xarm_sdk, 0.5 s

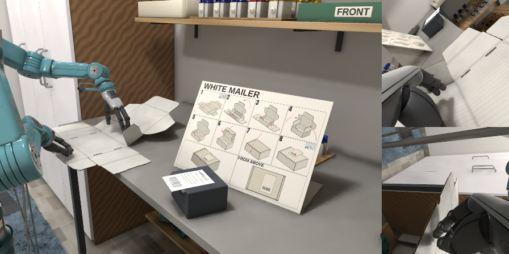R 284 -48 824, 70 2 -71, 7 99 10, 0, tips 11 42 122, 24 49 125, 3 53 127. L 501 14 860, 5 0 -100, -13 99 0, 95, tips 15 8 124, 21 -102 125, 4 -103 126. Base. Camera -27 -1069 1269, 61 72 -33, 77 -64 2
right.set_servo_cartesian([283.9, -48.3, 823.7, 172.2, 44.2, 170.8])
right.set_gripper_position(0)
right.move_thumb(11.0, 42.2, 122.2)
right.move_index(23.9, 49.3, 124.8)
right.move_middle(2.6, 52.7, 126.9)
left.set_servo_cartesian([500.6, 14.2, 859.8, -179.8, 3.0, -172.6])
left.set_gripper_position(844)
left.move_thumb(14.7, 8.3, 123.9)
left.move_index(20.9, -101.6, 125.2)
left.move_middle(3.6, -102.5, 125.6)
base.move(0.0, 0.0, 0.0)

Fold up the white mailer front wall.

right.set_servo_cartesian([283.9, -48.3, 823.6, 172.3, 44.2, 170.8])
right.move_thumb(15.5, 70.5, 107.2)
right.move_index(21.2, 31.8, 115.5)
right.move_middle(4.3, 40.9, 119.6)
left.set_servo_cartesian([500.8, 14.3, 859.5, -179.8, 3.0, -172.6])
left.set_gripper_position(846)
left.move_thumb(14.6, 8.4, 123.8)
left.move_index(21.0, -100.8, 125.5)
left.move_middle(3.6, -102.3, 125.6)
base.move(-25.7, 12.1, -0.2)
